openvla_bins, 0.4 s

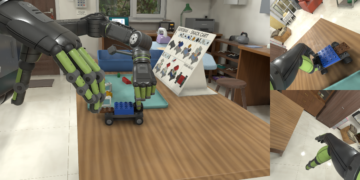R -113 13 388, -1 95 31, 100 3 -4, 96, tips 15 -12 123, 21 106 124, 4 106 125, -13 107 122, -28 104 102. L 11 49 898, -2 95 31, -10 -31 95, 16, tips 15 -24 124, 16 -65 125, 7 -45 63, -10 -43 56, -22 -42 51. Base. Camera 1180, 2 -95 -31

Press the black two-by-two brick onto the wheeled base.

128 128 128 128 128 128 255 128 128 128 128 128 128 128 128 128 128 128 128 128 128 128 128 125 127 128 128 128 2 128 128 128 128 128 128 128 128 128 128 128 128 128 128 128 128 128 128
